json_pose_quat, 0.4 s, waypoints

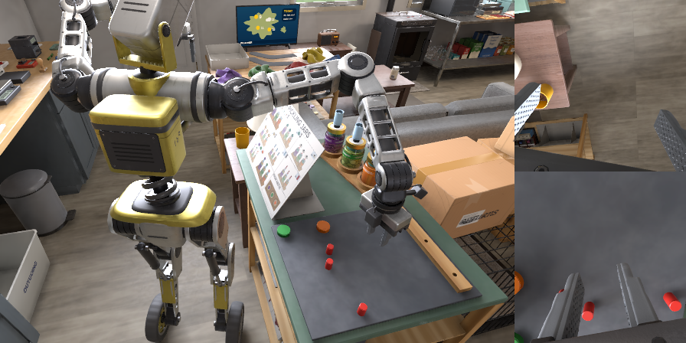R -121 -601 922, 7 -10 -99, -82 -57 0, 33. L 478 86 1155, 0 0 -100, 0 100 0, 110. Base. Camera -659 -343 1530, 78 8 -62, 11 -99 1
{"right": {"position": [-0.121, -0.601, 0.922], "rotation": [0.028, 0.884, -0.463, 0.056], "gripper": 0.033}, "left": {"position": [0.478, 0.086, 1.155], "rotation": [0.000, 0.000, 1.000, 0.000], "gripper": 0.110}, "base": [0.000, 0.000, 0.000]}

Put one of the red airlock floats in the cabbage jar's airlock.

{"right": {"position": [-0.256, -0.575, 0.867], "rotation": [0.002, 0.874, -0.485, 0.001]}, "left": {"position": [0.478, 0.086, 1.156]}}
